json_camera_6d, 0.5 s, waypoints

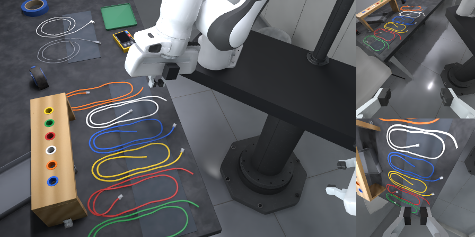R -57 -99 836, -29 75 60, 83 -12 55, 14. L 374 136 714, -71 4 70, 59 -50 63, 80. Camera 1579, 1 -61 -79
{"right": {"position": [-0.057, -0.099, 0.836], "rotation": [-0.485, -0.654, 0.581, 0.825, -0.122, 0.552], "gripper": 0.014}, "left": {"position": [0.374, 0.136, 0.714], "rotation": [-0.375, -0.868, -0.326, 0.594, -0.495, 0.634], "gripper": 0.080}}

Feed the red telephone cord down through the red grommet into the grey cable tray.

{"right": {"position": [-0.012, 0.019, 0.837], "rotation": [-0.780, -0.624, 0.055, 0.481, -0.540, 0.691], "gripper": 0.014}, "left": {"position": [0.391, 0.145, 0.707], "rotation": [-0.377, -0.867, -0.327, 0.594, -0.497, 0.633], "gripper": 0.080}}
